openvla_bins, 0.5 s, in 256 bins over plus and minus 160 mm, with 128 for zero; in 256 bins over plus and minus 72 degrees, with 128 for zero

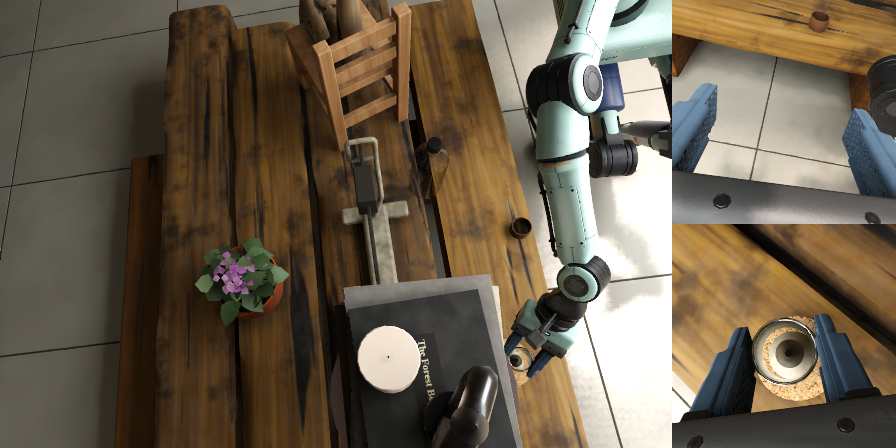R 345 257 920, -24 77 60, -82 -49 29, 45. L 800 -42 923, -84 31 44, -15 -92 37, 94. Camera 1100, -12 -35 -93

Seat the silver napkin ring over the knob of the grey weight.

131 136 149 128 128 128 95 128 128 128 128 128 128 255
